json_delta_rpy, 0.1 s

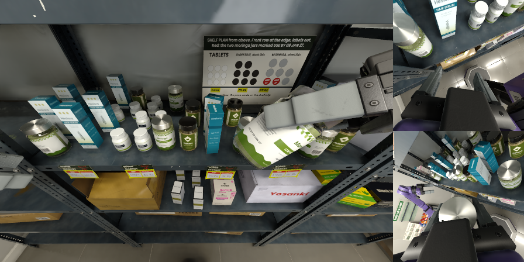R 282 -119 1446, 41 74 -54, 49 -67 -55, 65. L 300 396 1301, 44 -30 -85, -57 -82 0, 77. Base. Head 0 40. Camera 135 0 1552, 77 0 -64, 0 -100 0

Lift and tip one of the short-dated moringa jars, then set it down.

{"right": {"position": {"x": -9.4, "y": 3.3, "z": 2.0}, "rotation": {"roll": 0.4, "pitch": 0.5, "yaw": 1.1}, "grip": 0.62}}
